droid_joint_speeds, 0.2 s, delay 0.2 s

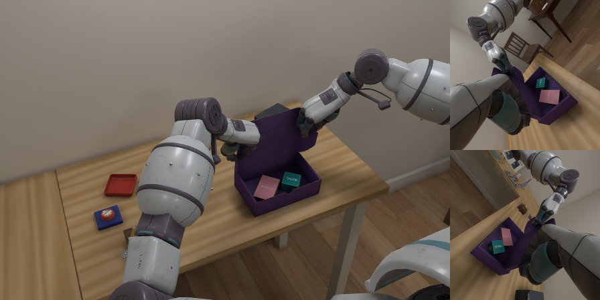R joints 76 41 -51 96 81 -63 -57, 780 -112 968, 38 4 -92, -1 100 4, 0, tips 22 46 151, 26 67 153, 9 55 80. L joints 71 37 -43 96 77 -69 -59, 781 112 961, 38 -4 -92, 2 100 -3, 0, tips 21 -47 151, 25 -67 152, 9 -55 79. Torso joints 482. Base. Camera -22 488 1716, 71 -30 -64, -41 -91 -3

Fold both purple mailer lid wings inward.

[-0.09, -0.02, 0.02, 0.18, -0.43, 0.15, 0.68, 1.00, -0.007, -0.028, 0.010, -0.009, 0.026, 0.009, 0.000, 0.000, 0.000, -0.08, -0.04, 0.01, 0.16, -0.39, 0.12, 0.63, 1.00, 0.000, 0.000, 0.000, 0.000, 0.000, 0.000, 0.000, 0.000, 0.000, 0.000, 0.000, 0.000, 0.00]
